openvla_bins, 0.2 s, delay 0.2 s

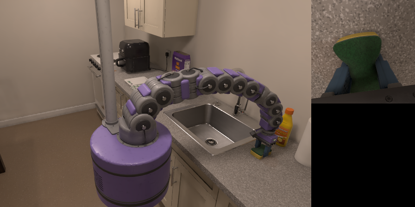R 570 259 1172, -1 89 45, -48 -40 78, 44. Base. Camera 1674, 2 -89 -45

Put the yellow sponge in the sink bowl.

125 126 132 128 128 128 112 128 128 128
